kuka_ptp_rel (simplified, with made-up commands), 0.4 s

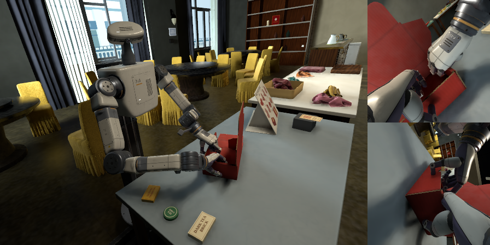R joints 26 22 -21 82 78 -65 -103, 600 -114 28, 54 28 -80, -22 96 19, 5, tips 15 38 123, 21 57 124, 4 58 124, -12 59 121, -28 60 109. L joints 35 10 -62 102 -5 -85 60, 529 -39 53, 19 -1 -98, -98 7 -19, 28, tips 16 -17 107, 16 -76 108, 7 -43 74, -10 -40 66, -22 -39 60. Torso joints 693. Base. Camera 829 -784 597, -47 79 -40, 87 48 -8

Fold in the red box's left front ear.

R: PTP_REL {A1 0.26, A2 0.56, A3 0.06, A4 2.08, A5 -0.44, A6 -0.60, A7 2.14}
R: GRIP(0.0)
R: SET_thumb({thumb_x 1.1, thumb_y 6.5, thumb_z -4.8})
R: SET_index({index_x -0.1, index_y -4.5, index_z -1.5})
R: SET_middle({middle_x 0.6, middle_y -2.5, middle_z -0.9})
R: SET_ring({ring_x 0.0, ring_y -1.0, ring_z -0.5})
R: SET_little({little_x 0.2, little_y -1.2, little_z -0.1})
L: PTP_REL {A1 -0.15, A2 0.15, A3 -0.07, A4 0.47, A5 -0.20, A6 -0.19, A7 0.09}
L: GRIP(25.9)
